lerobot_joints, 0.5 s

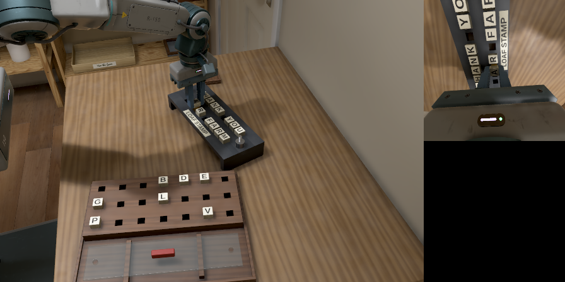R joints -139 -62 -124 83 -54 65 102, 650 -90 74, -1 0 -100, -97 -22 1, 19. Torso joints 557. Camera 449 -896 697, 21 70 -68, 95 -31 -2
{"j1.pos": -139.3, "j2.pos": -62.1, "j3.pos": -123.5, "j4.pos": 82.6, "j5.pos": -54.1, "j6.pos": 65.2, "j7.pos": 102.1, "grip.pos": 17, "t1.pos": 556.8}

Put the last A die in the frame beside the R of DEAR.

{"j1.pos": -139.1, "j2.pos": -63.6, "j3.pos": -123.2, "j4.pos": 83.3, "j5.pos": -56.4, "j6.pos": 64.4, "j7.pos": 103.8, "grip.pos": 8, "t1.pos": 556.6}
